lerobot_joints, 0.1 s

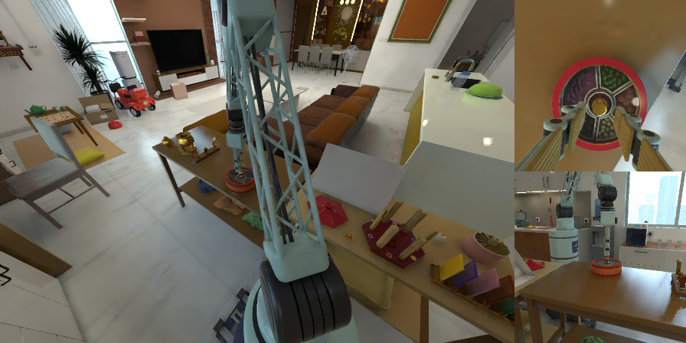R joints 39 40 108 0 32 121, 611 -463 140, 0 0 -100, -35 94 0, 48. Torso joints 157. Base. Camera 31 142 796, 46 -61 -64, -80 -60 0
{"j1.pos": 38.6, "j2.pos": 40.2, "j3.pos": 107.6, "j4.pos": 0.0, "j5.pos": 32.1, "j6.pos": 120.8, "grip.pos": 27, "t1.pos": 156.6, "forward.pos": 0.0, "left.pos": 0.0, "turn_left.pos": 0.0}

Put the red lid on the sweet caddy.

{"j1.pos": 38.6, "j2.pos": 37.9, "j3.pos": 106.4, "j4.pos": 0.0, "j5.pos": 35.9, "j6.pos": 120.7, "grip.pos": 27, "t1.pos": 156.6, "forward.pos": 0.0, "left.pos": 0.0, "turn_left.pos": 0.0}
